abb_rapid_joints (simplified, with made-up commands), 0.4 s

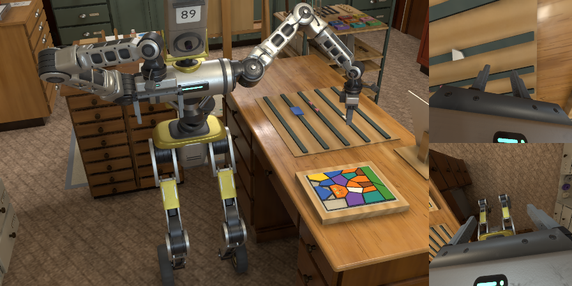R joints 136 39 -97 111 -48 98 -107, 317 -126 352, 0 0 -100, 0 -100 0, 110. L joints 41 132 -95 98 -56 47 14, 58 634 74, 0 0 -100, 90 -44 0, 45. Torso joints 345. Base. Camera 1397 -177 931, -83 16 -54, 22 98 -5
T_ROB_R: MoveAbsJ [136.4,38.6,-96.7,110.5,-48.1,98.5,-107.1], v10, fine, tool0;
T_ROB_R: g_MoveTo 110.0;
T_ROB_L: MoveAbsJ [41.2,132.5,-94.7,98.2,-55.8,47.5,14.4], v10, fine, tool0;
T_ROB_L: g_MoveTo 44.9;
Set_torso [345.1];
Set_base [0.0,0.0,0.0];

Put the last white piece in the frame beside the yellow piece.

T_ROB_L: MoveAbsJ [52.7,133.5,-107.3,84.6,-53.1,52.0,-6.8], v300, fine, tool0;
Set_base [-0.2,0.0,0.0];
